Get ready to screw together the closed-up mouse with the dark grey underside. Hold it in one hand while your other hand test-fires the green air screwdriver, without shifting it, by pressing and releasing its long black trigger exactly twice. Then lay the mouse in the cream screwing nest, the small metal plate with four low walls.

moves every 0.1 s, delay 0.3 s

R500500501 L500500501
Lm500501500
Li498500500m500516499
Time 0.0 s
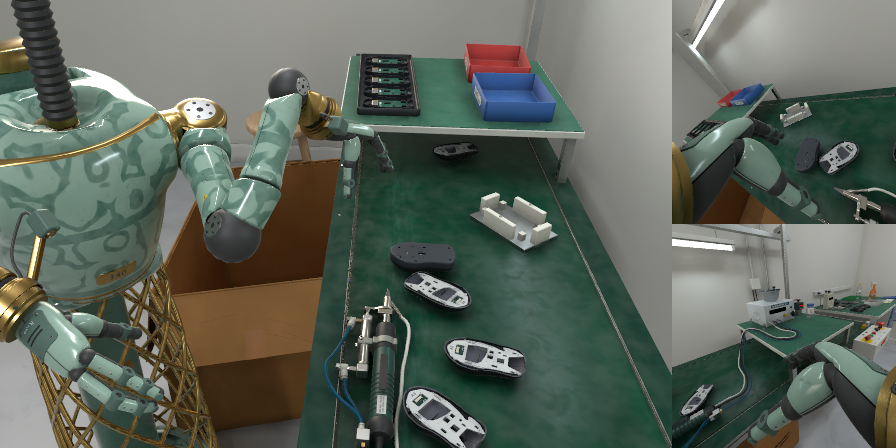C533 R453609356570564532544497410081t513490603i518589604m503590605e360569352 L514610454524596486435505424081t513510603i518411604m503411605e468606410

Li496500500m500537488
Li496500500m501547468
Li497500500m502536463
Lm501517472
hold
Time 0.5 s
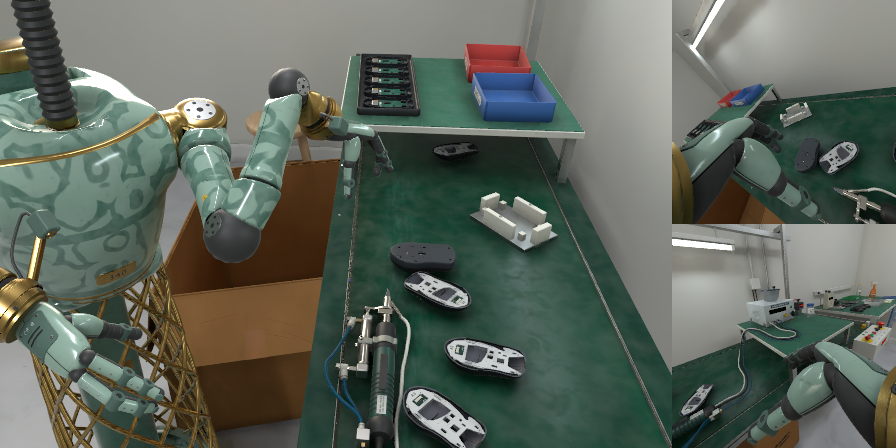C533 R453609356570564532544497410081t513490603i518589604m503590605e360569352 L514610454524596486435505424069t513510603i515411604m504447593e468606410

Lm500502494
Lm500500496
Rt506503501i500503499m500501500
Rt531522501i501508497m500508499
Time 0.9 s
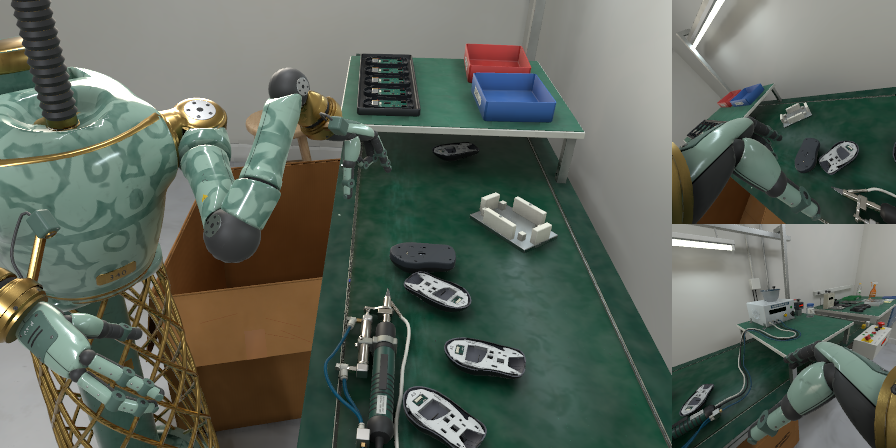C533 R453609356570564532544497410081t513490603i518589604m503590605e360569352 L514610454524596486435505424060t513511603i513411604m505464565e468606410

Rt549548489i503521488m500519496
Rt543570472i504527481m500530487
Rt511576460i504523481m500529483
Rt487556467i502514486m500516489
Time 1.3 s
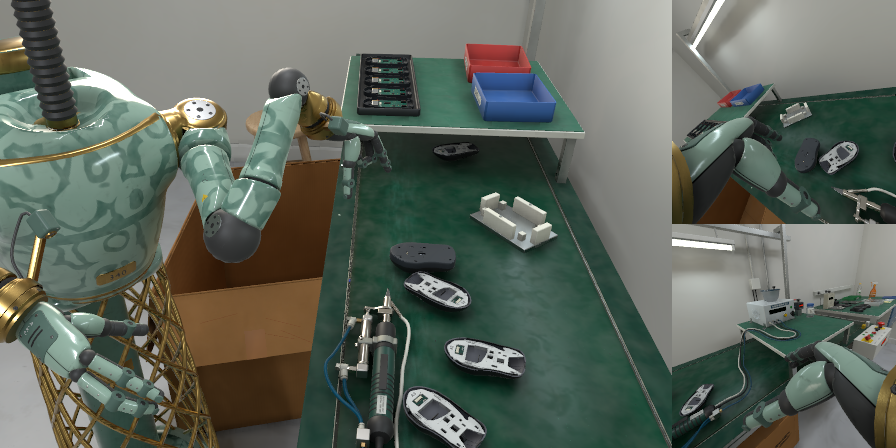C533 R453609356570564532544497410077t542508604i519597601m503598604e360569352 L514610454524596486435505424061t513511603i513411604m505463563e468606410

Rt484528484i501503497m500508493
Rt491508496i499499501m500502498
Rt496495505i494479516m500481512
Rt492483510i492451523m500440514
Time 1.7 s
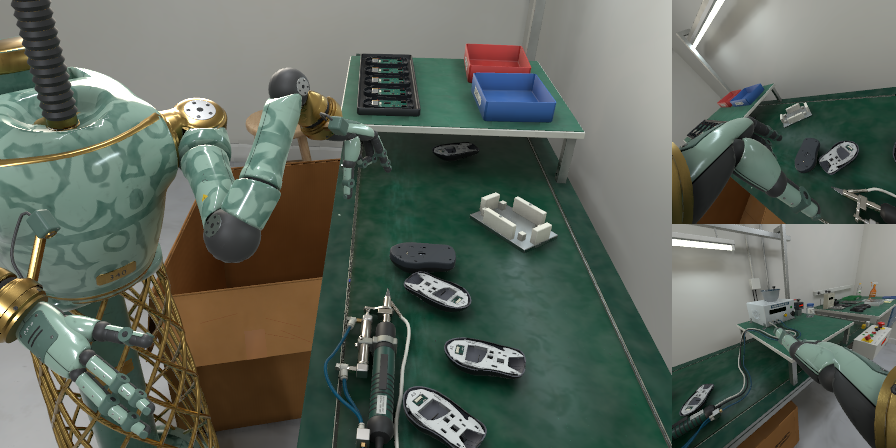C533 R453609356570564532544497410027t554582565i522618584m503625590e360569352 L514610454524596486435505424061t513511603i513411604m505463563e468606410

Rt483471509i494433517m501417487
Rt473463499i497446506m502434462
Rt476470494i500468498m502468463
Ri501483496m501493482
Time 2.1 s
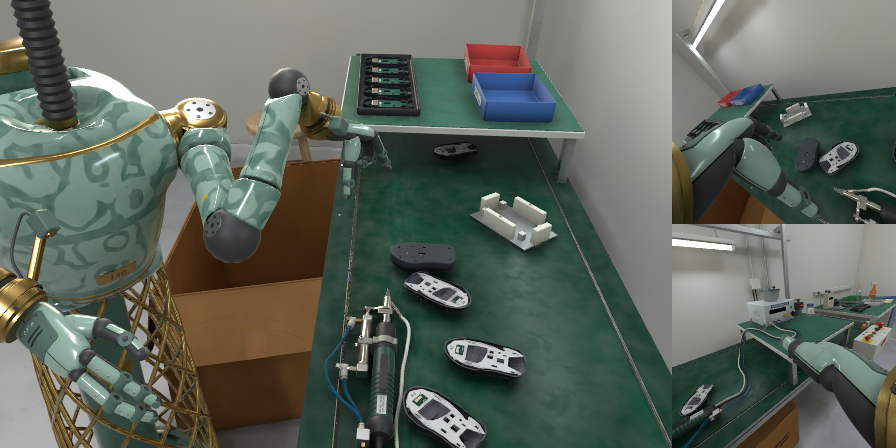C533 R453609356570564532544497410000t543569575i514575607m504569603e360569352 L514610454524596486435505424061t513511603i513411604m505463563e468606410

Rt493492497i501493499m500498494
Rt497496498m500499496
R499502502t498497499i500499500 L499503502
R499508502m500500498e501508500 L499508502e499509500
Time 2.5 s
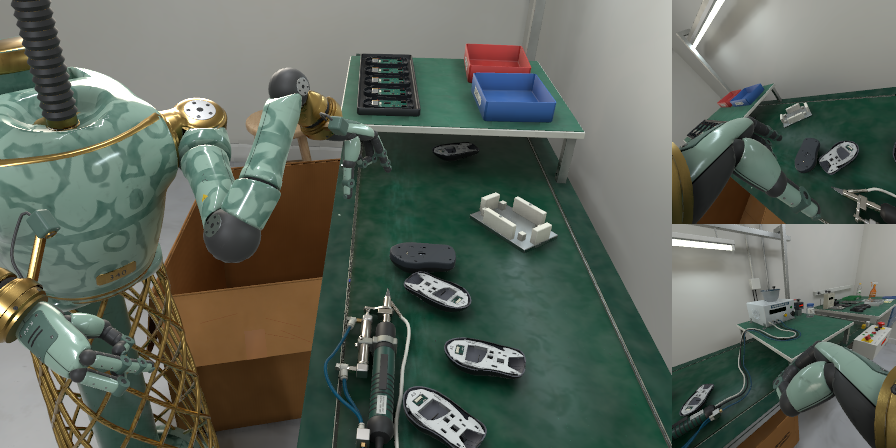C533 R453609356570564532544497410000t520540569i514541605m505537566e360569352 L514610454524596486435505424061t513511603i513411604m505463563e468606410

R500515501e502516500 L500515502e500517500
R500521501e502521499 L500522501e499523500
R500526501e503524498 L500527501e496526500
R500526502e503524498 L500525501e497525500
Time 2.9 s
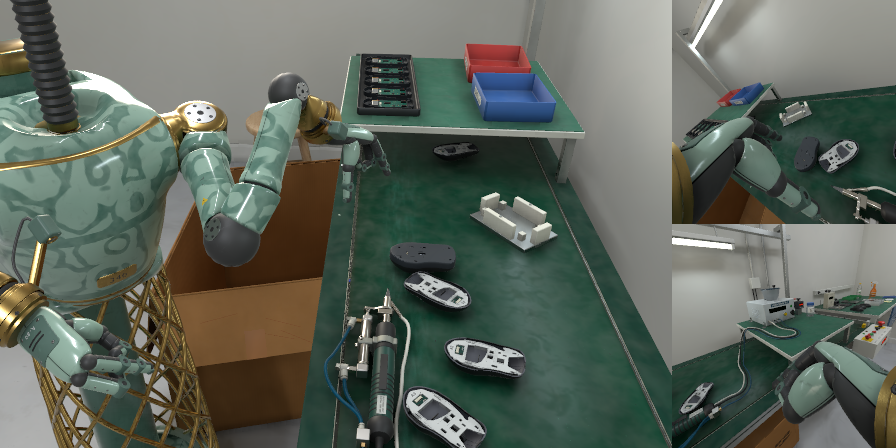C533 R453613357570564532544497410000t518538568i514541605m505536563e360573352 L514614454524596486435505424061t513511603i513411604m505463563e468609410

R499523502e502522499 L500522502e499523500
R499519501e501520500 L499520502e500521500
R500519501e502520500 L499520502e500521500
R500520501e502520500 L500521501e500522500
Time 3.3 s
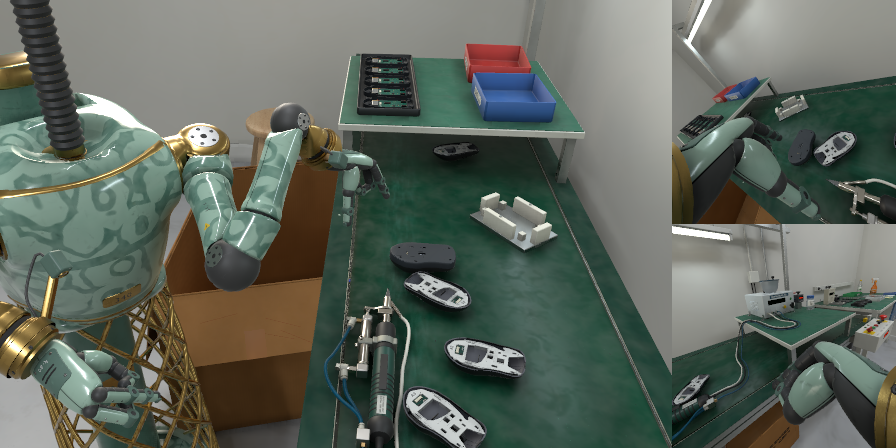C533 R453625357570564532544497410000t518537568i514540605m505537562e360584352 L514626454524596486435505424061t513511603i513411604m505463563e467620410

R500521501e502521500 L500521501e500523500
R500518502e501520500 L500519501e501520500
R500512502e500514501 L500512502e502514500
L500505502e502508500
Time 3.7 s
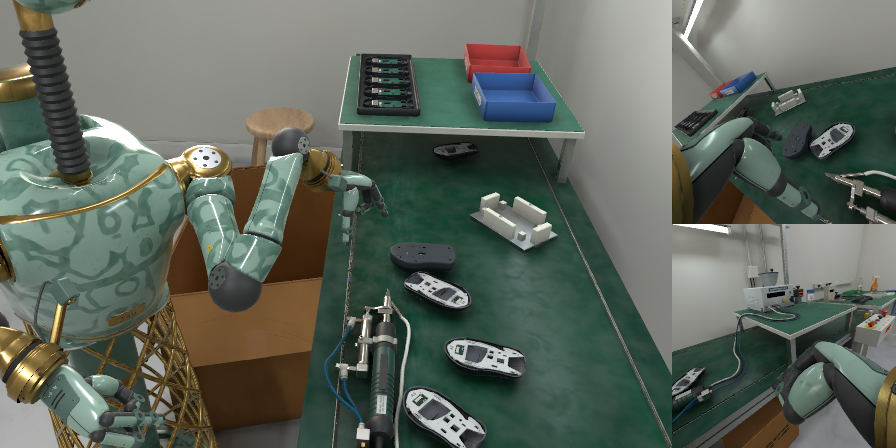C533 R453633356570564532544497410000t518537568i514540605m505537562e360593352 L514634454524596486435505424061t513511603i513411604m505463563e467629410

hold
R499500501
hold
hold
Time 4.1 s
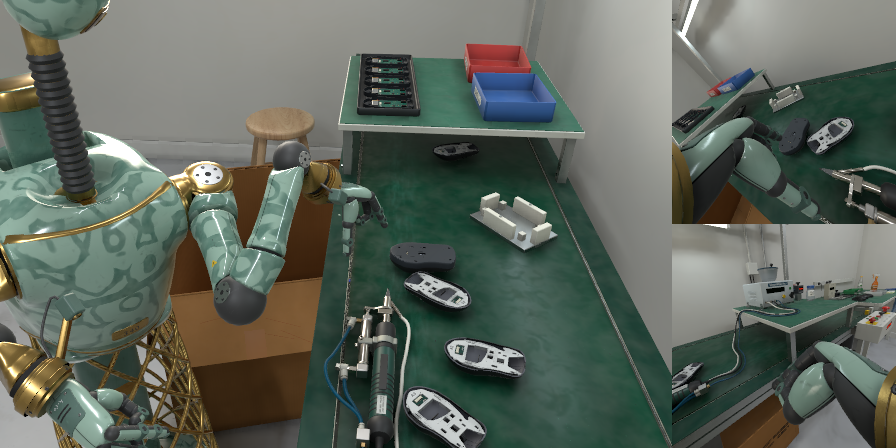C533 R453636357570564532544497410000t518537568i514540605m505537562e360596352 L514637454524596486435505424061t513511603i513411604m505463563e468633410

R511502501496497500500 L515501498499496498500t500499500
R523503504493494500500 L528502498499491496500
R527505515490491501500 L523505505498487495500
R525506525487489501500 L512505514498484493500
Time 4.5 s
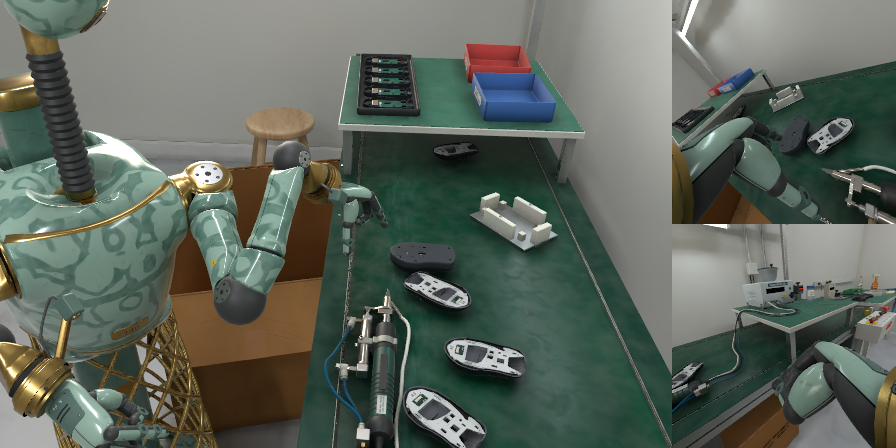C533 R455637356569565532546495411000t518537568i514540605m505537562e362596352 L517637454526596486437505423061t513510603i513411604m505463563e469633410

R526506526486488500500 L505504518498483492500e503514506
R528506523486487500500 L501504519498483493500e503514506
R530507521486487501500 L500505518498483493500e502512507
R531507520486488501500 L500506518498483493500e501512506
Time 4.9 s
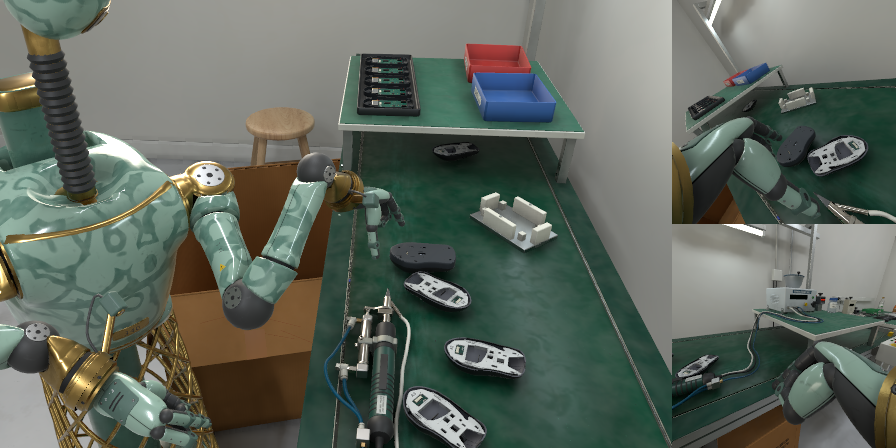C533 R467639364563571530559481422000t518537568i514540605m505537562e377594350 L524638458537592490457508410060t513510603i513411604m505463563e471638413

R532506520486488500500 L499506517498483493500e501512506
R531506520486488500500 L499506517498483493500
R530507520486488501500 L501507516498482493500
R530506520486487501500 L504508514498482493500
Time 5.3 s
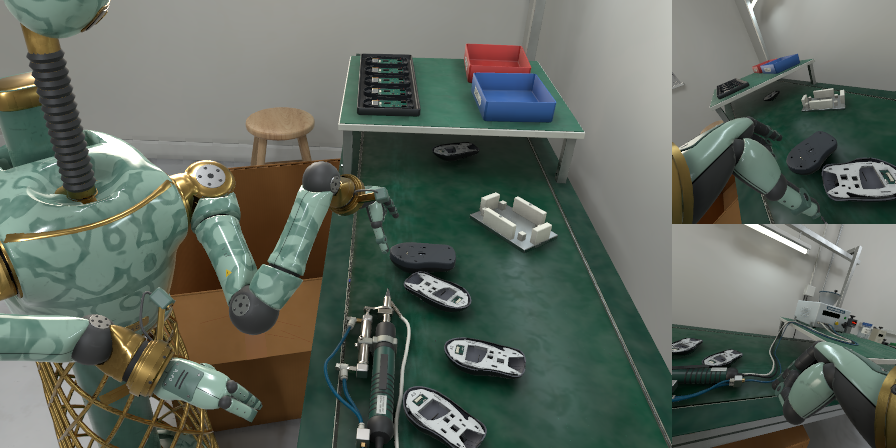C533 R481643373556578526573467440000t518537568i514540605m505537562e394593354 L525641466548588498482508402060t513510603i513411604m505463563e472643415

R530506519486487500500 L506508513498483493500
R530507519486488500500 L507509512498483493500e505510509
R531507519486488500500 L507511509498483493500e504511509
R529506518487488500500 L506512508498484493500e502509507
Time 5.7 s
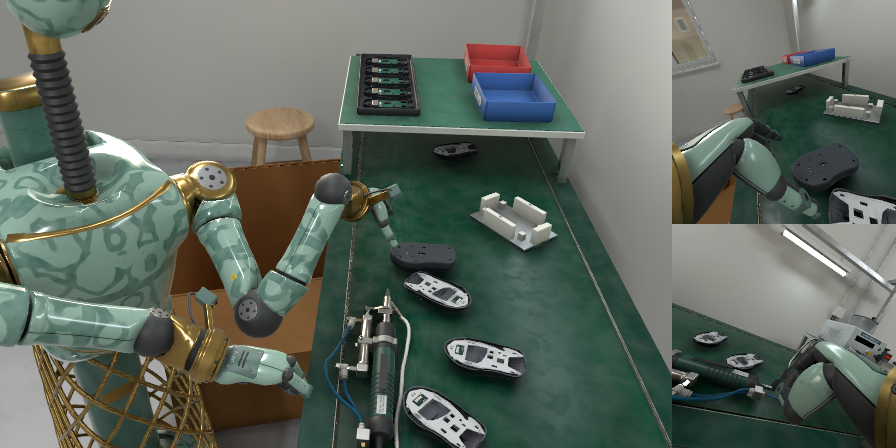C533 R497646383550585518584457466000t518537568i514540605m505537562e409593362 L528645473556582511513505401060t513510603i513411604m505463563e473646418

R522504514490491500500 L503510505499487495500e501506505
R514502509493494500500 L500507502499492497500
R506501504496497500500 L499503500500496498500
hold
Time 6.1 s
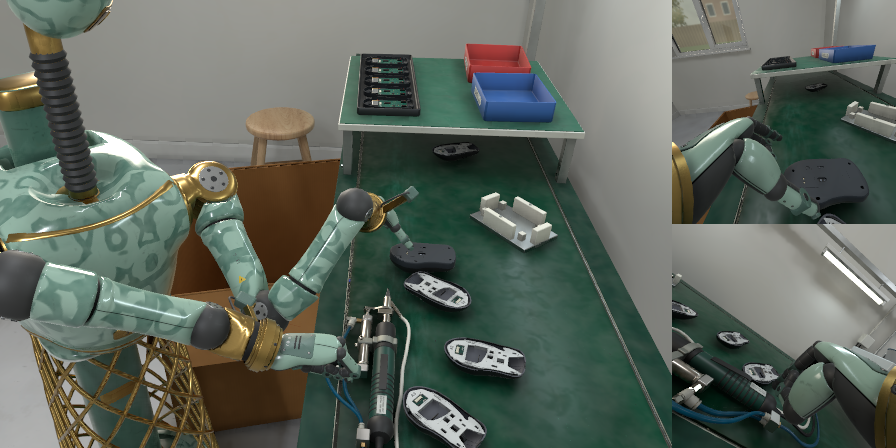C533 R509649390547588510588454488000t518537568i514540605m505537562e420595372 L531649476559577522534501406060t513510603i513411604m505463563e475650421

hold
hold
hold
hold
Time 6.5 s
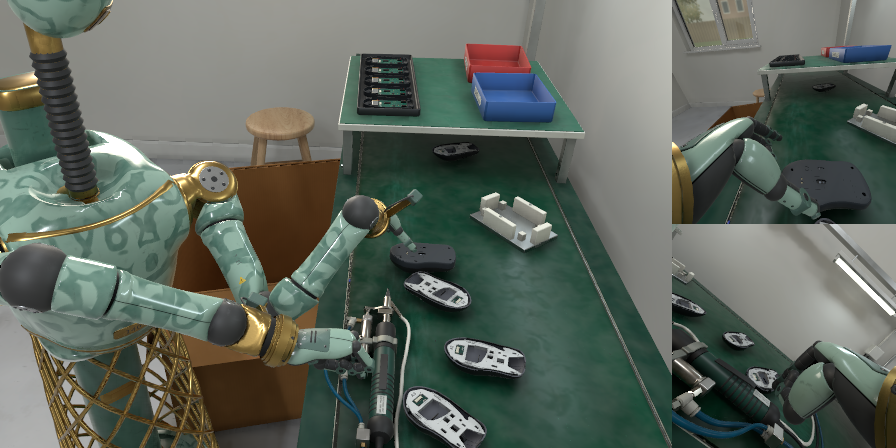C533 R510649390547588509588454490000t518537568i514540605m505537562e422596374 L531650476560577524536500407060t513510603i513411604m505463563e474651421

L498500501
R497499500
L498499500
L498499500
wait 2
R501501502499498500500 L505503502499500500500
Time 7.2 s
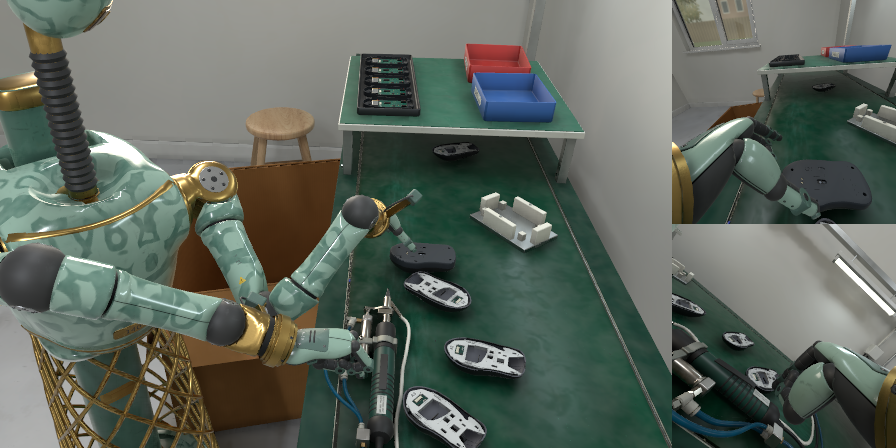C533 R510649390547588509588454490000t518537568i514540605m505537562e422595374 L531650476560577523536500407060t513510603i513411604m505463563e474651421

R505501504497497500500 L511506504
R509502506496496500500 L513512505
R510502507495496500500 L511518504
R511502508494495500500 L506521502e497512508
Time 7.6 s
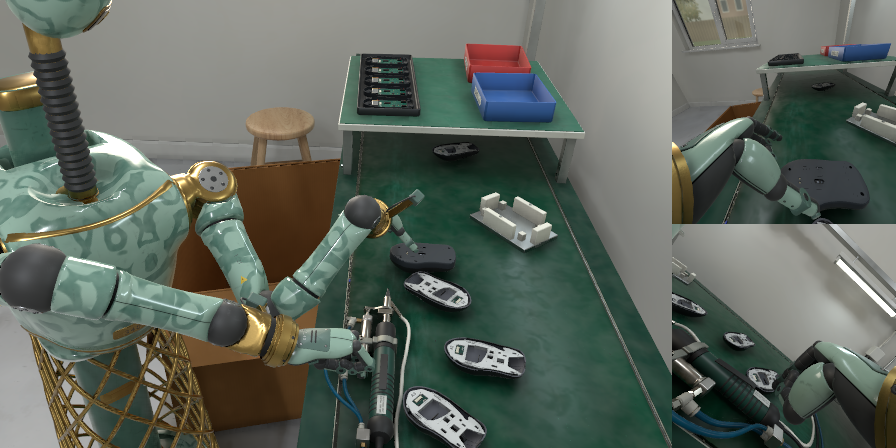C533 R511650391546588509589454493000t518537568i514540605m505537562e423596375 L533651477560577523536500407060t513510603i513411604m505463563e476650422

R510502507494495500500 L501521501
R507502505496496500500 L499515501
R504501504498497500500 L499509500
R501500502499499499500
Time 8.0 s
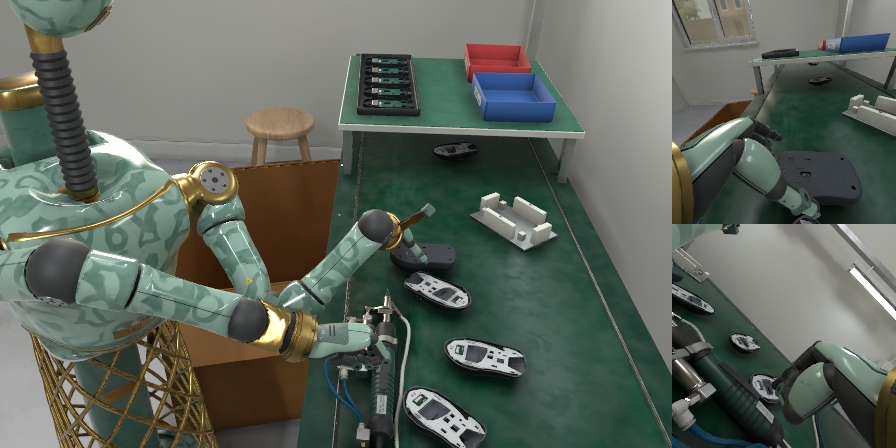C533 R517651394545589504589455503000t518537568i514540605m505537562e427598381 L537660478560577523536500407060t513510603i513411604m505463563e475655425

R499500501
hold
R498499500
Lt500492501i500504501
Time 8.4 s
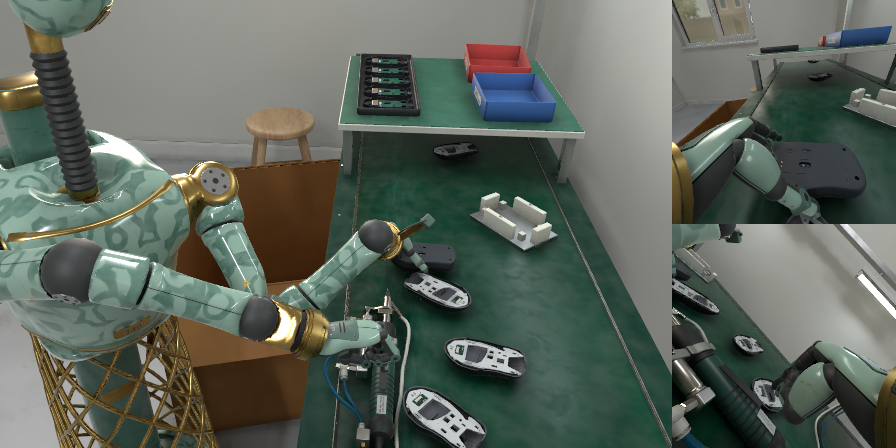C533 R518651395546589504589454506000t518537568i514540605m505537562e428600382 L537663478560577523536500407060t513510603i513411604m505463563e474655425

Lt500491501
L498500500t500492501i500506501
Lt500498500i500507500
hold
Li500506500
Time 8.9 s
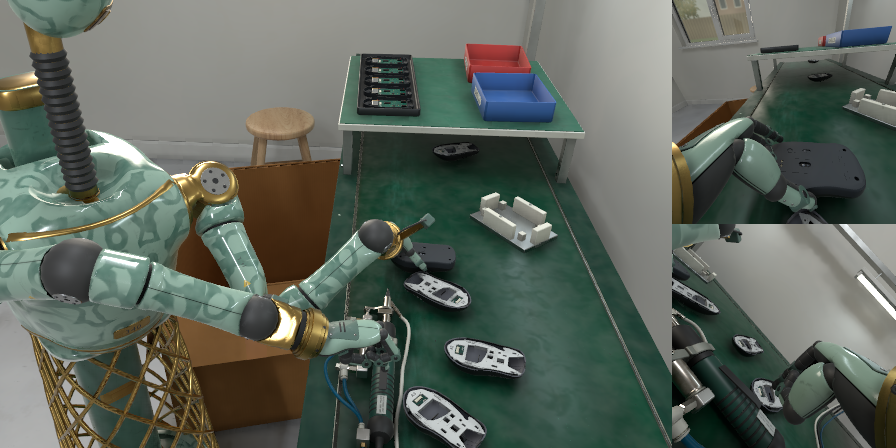C533 R518651395546589504589454506000t518537568i514540605m505537562e428600382 L537663478560577523536500407050t513502604i513416605m505463563e474655425

Lt500492501i500506501
Lt500479501i500517501m501500498
Lt501468498i501527498m501500497
Lt502466497i502531497
Lt502466496i502532496m500500497
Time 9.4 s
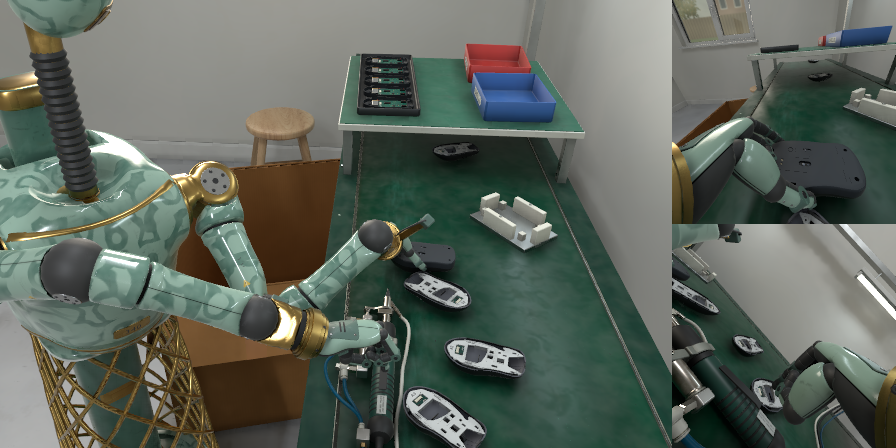C533 R518651395546589503589454506000t518537568i514540605m505537562e428600382 L537663478560577523536500407046t513502604i513422605m505463562e474655425

Lm500500497
hold
Lm500500497
hold
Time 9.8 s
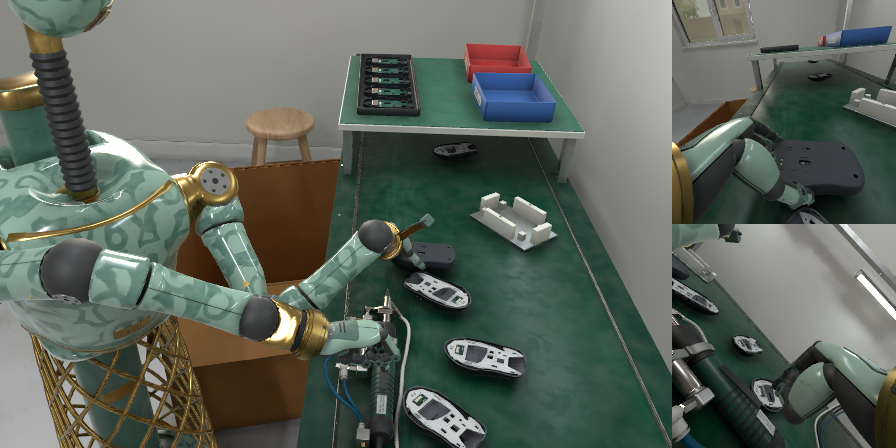C533 R518651395546589504589454506000t518537568i514540605m505537562e428600382 L537663478560577523536500407044t513499605i512423605m506463558e474655425

L499498500
L499490501501503500500t501467496m500500498
L499480501502507500500
L502468504503510500500e511492501
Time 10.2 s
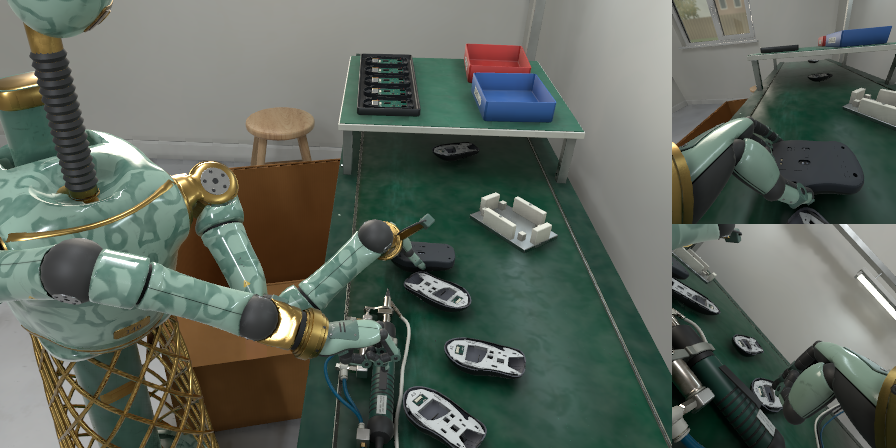C533 R518651395546589504589454506000t518537568i514540605m505537562e428600382 L537662478560577523536500407043t513499605i512423605m506463556e474655425

L507460508504513500500m500499498e519488505
L518465516505515500500e526486511
L528476525505515499500e530487518
L534486529505515499500e529490525
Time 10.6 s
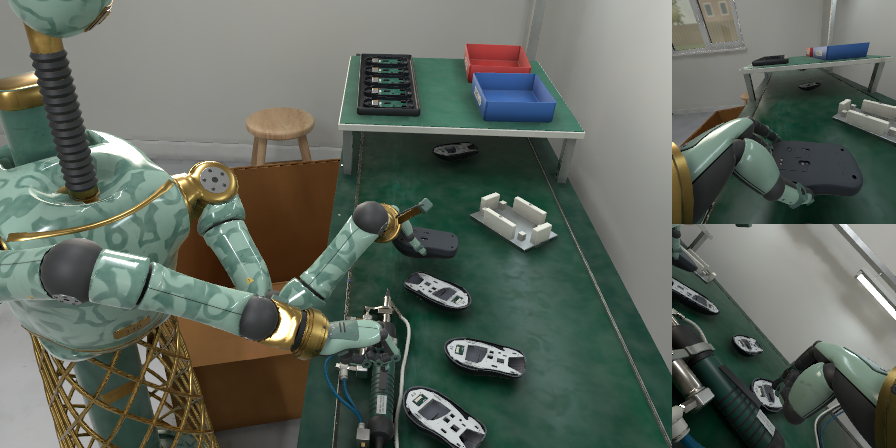C533 R518651395546589504589454506000t518537568i514540605m505537562e428600382 L539650480562576517522504403044t512499605i512423605m506463554e479651425

L536492530505515500500e526492530
L536495531505515500500e524492533
L535496531505515499500e521492535
L535497530504515499500e519491538
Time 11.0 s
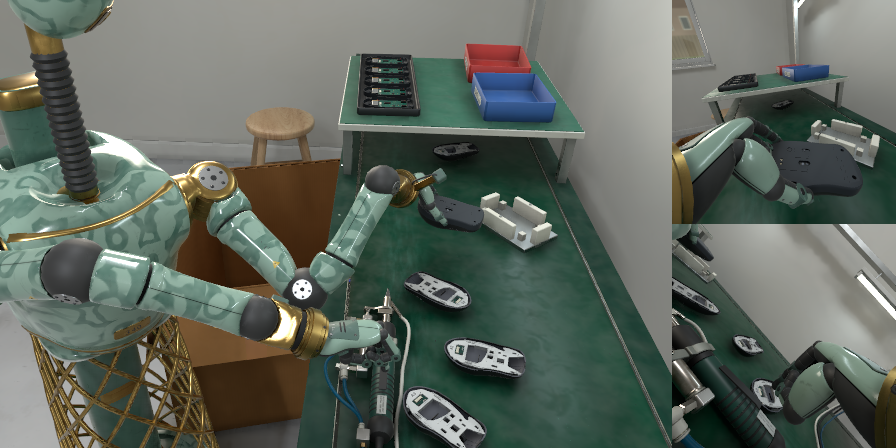C533 R519651395546589503589454506000t518537568i514540605m505537562e428600382 L556642493565576507496512401044t512499605i512423605m506462553e492646435

L536498530504515499500e517488541
L537498530505516499500e514485544
L535498529505515499500
L527499524503511499500
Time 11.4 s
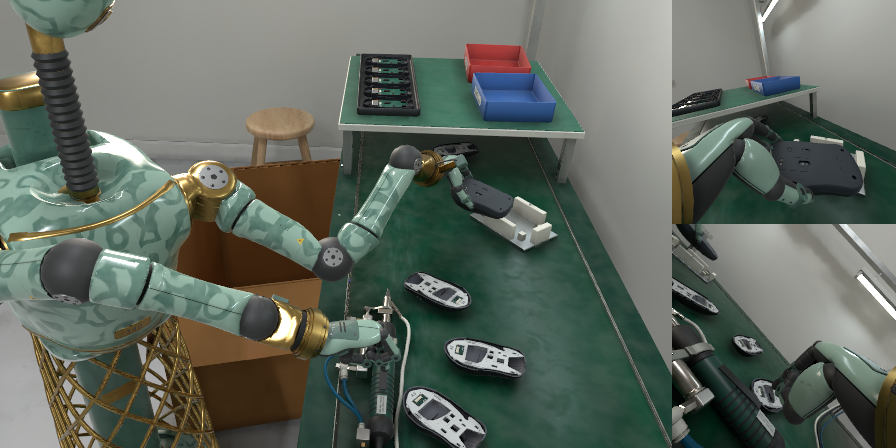C533 R519651395546589504589454506000t518537568i514540605m505537562e428600382 L573641506565576497474519405044t512499605i512423605m506462553e501641451

L517499516502508499500e504480526
L507499507t501467496
hold
hold
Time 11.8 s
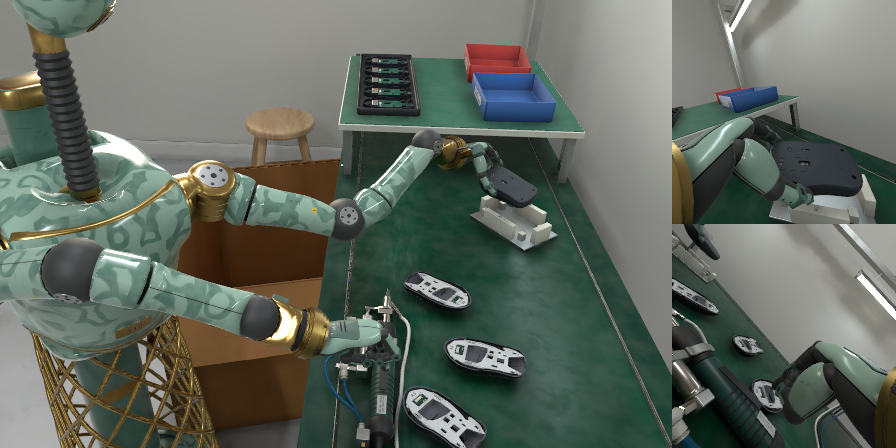C533 R519651395546589504589454506000t518537568i514540605m505537562e428600382 L584641515564576491460523411044t512499605i512423605m506462553e504633466

L498500499500500500500
hold
hold
hold
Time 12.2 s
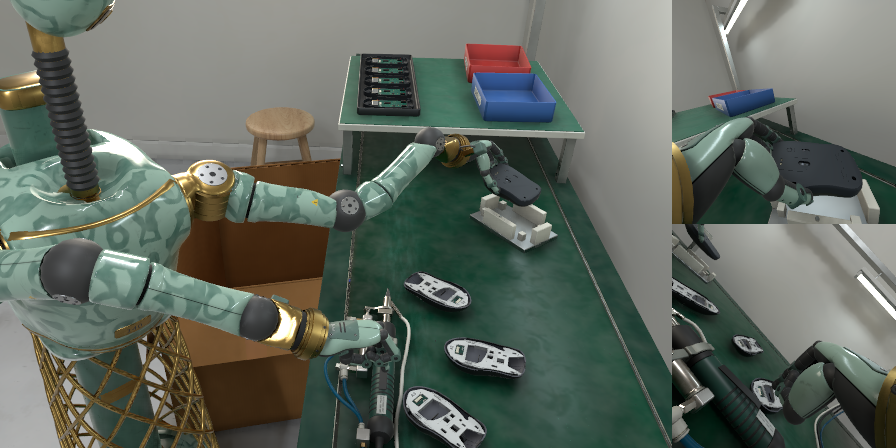C533 R519651395546589504589454506000t518537568i514540605m505537562e428600382 L585641515564576491460523412044t511499605i512423605m506462553e504632467

hold
L496499499
hold
L496499499
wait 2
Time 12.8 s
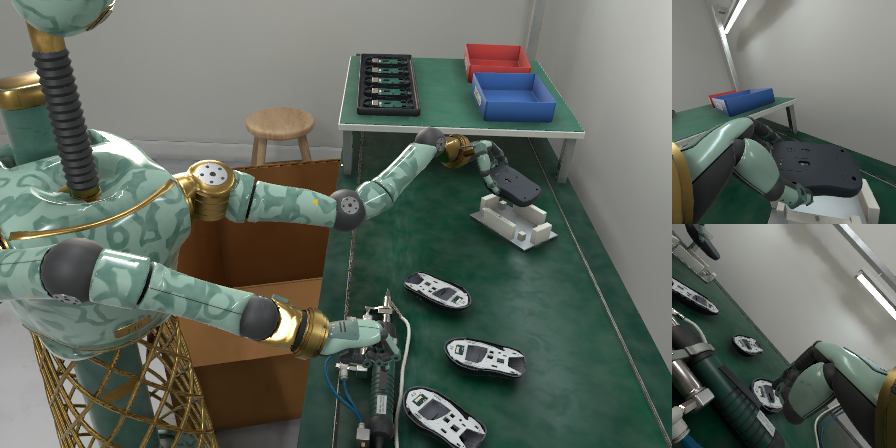C533 R519651395546589504589454506000t518537568i514540605m505537562e428600382 L585641515564576491460523412044t511499605i512423605m506462553e504632467

hold
R496505500
R496510499
R496512499500500501500
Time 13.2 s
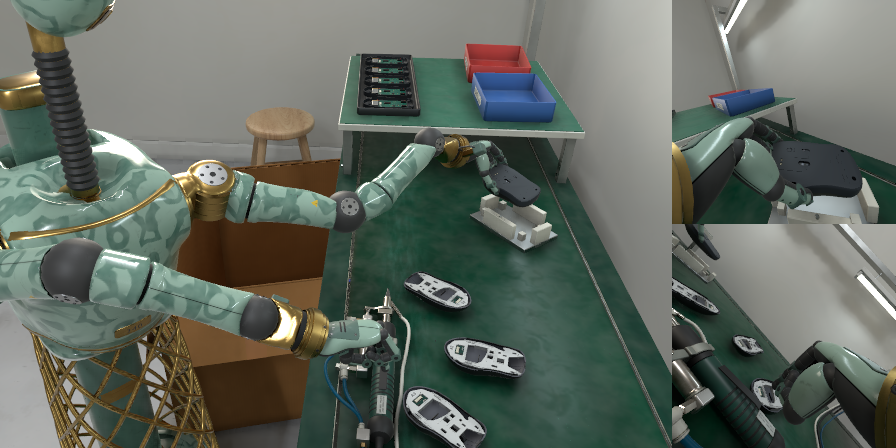C533 R519651395546589504589454506000t518537568i514540605m505537562e428600382 L584641514564576491460523412044t511499605i512423605m506462553e504632467

R496511499
R497510500
R498510500
R498509500
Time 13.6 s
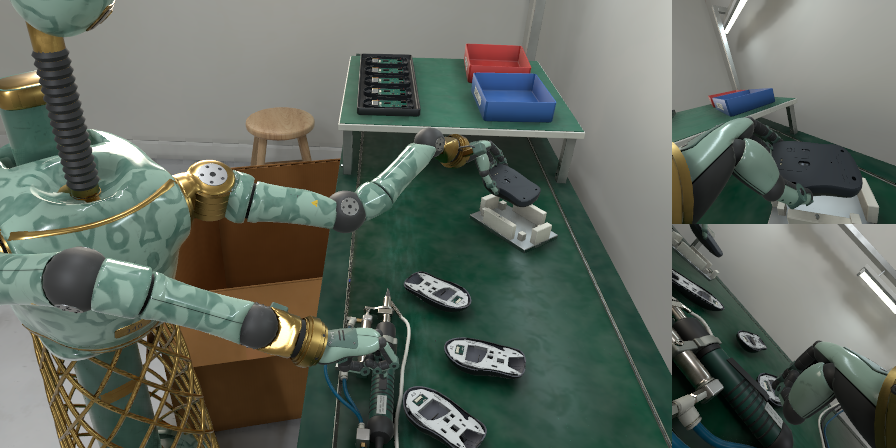C533 R518656395545589503589455507000t518537568i514540605m505537562e429603380 L584641514564576491460523412044t511499605i512423605m506462553e504632467

R497508500
R498510500
R499511500
hold
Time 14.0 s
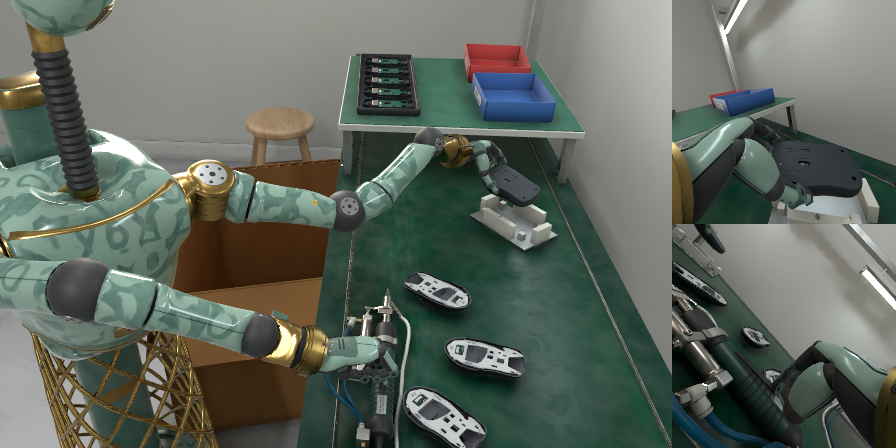C533 R518659395545589503589455506000t518537568i514541605m505537562e429606380 L584641515564576490460523411044t511499605i512423605m506462553e504632467

Ri500498499
hold
Ri501497499
R499507500i500499500
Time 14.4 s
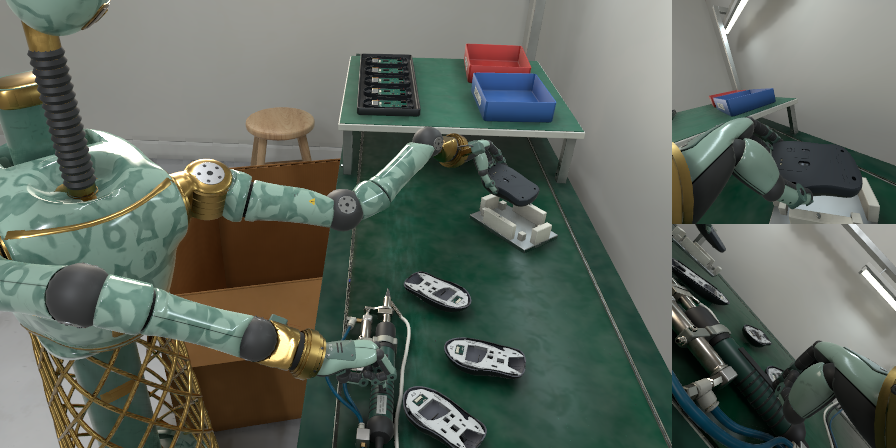C533 R518660395546589503589454506000t518537568i514542605m505537562e430607379 L584641515564576490460523412044t511499605i512423605m506462553e504632467

R498501500
R498494501i500497499
R498490500i501496499
R497490500i501496499 Lt501468496i504532496
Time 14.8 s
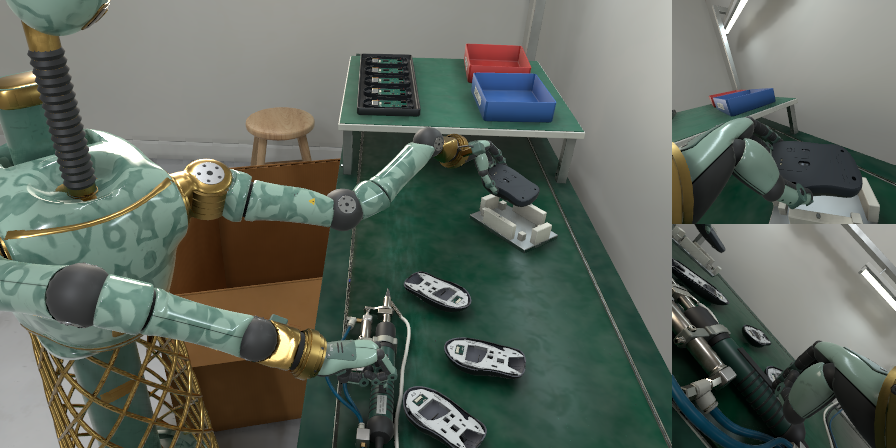C533 R518659395546589504589454506000t518537568i514542605m505537562e429607380 L584641514564576491460523412044t511499605i512423605m506462553e504632467

Ri500499500
R496498501i500501500
R497504500
R498508500
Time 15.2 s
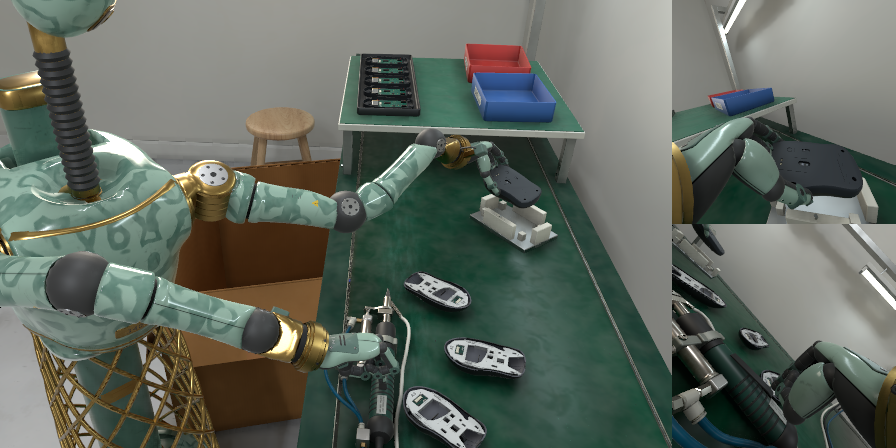C533 R518656395545589503589455506000t518537568i515539604m505537562e429603380 L585641514564576491460523412044t510499604i514423605m506462553e504632467

R498509500
R498509500i499500500 Lt505467496i501532496
R498510500
R498510500i500501500
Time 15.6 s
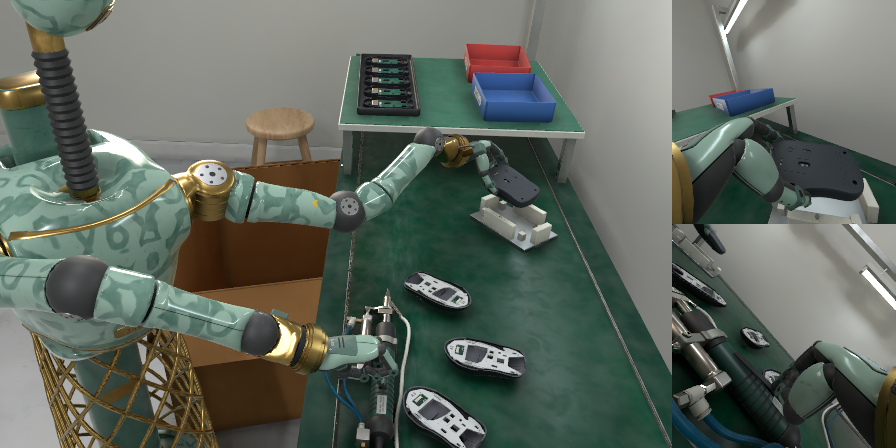C533 R518658395545589503589455506000t518537568i515538604m505537562e429605380 L584641514564576491460523412044t509499604i514423605m506462553e504632467

R499509500i500502501
hold
Lt505467496
Ri499502501
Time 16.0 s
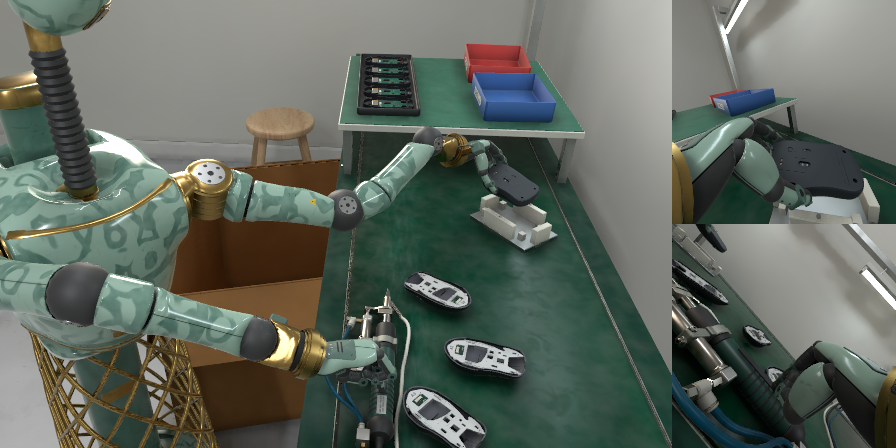C533 R518660395546589503589454506000t518537568i515539604m505537562e430607379 L584641515564576490460523412044t510499604i514423605m506462552e504632467

L501500499
R499501500 L503500500
R499494500 L507500501
R499490500i500501500 L509502502499500500500
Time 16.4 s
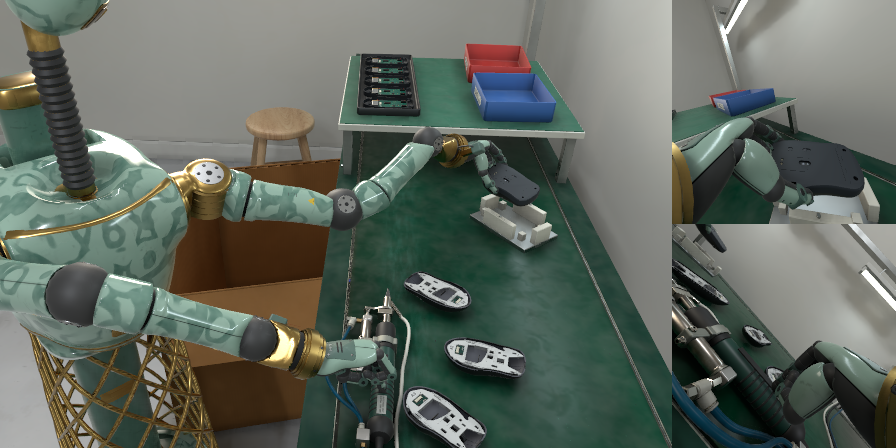C533 R518659395546589503589454506000t518537568i514540605m505537562e430607380 L584641515564576491460523411044t512499604i514423605m506462552e504632467

R497487500i500501500 L509505503497500500500
R493479501 L505508503496501500500
R490474501i500499500 L500512502496501500500
R489474501 L497515501496500500500
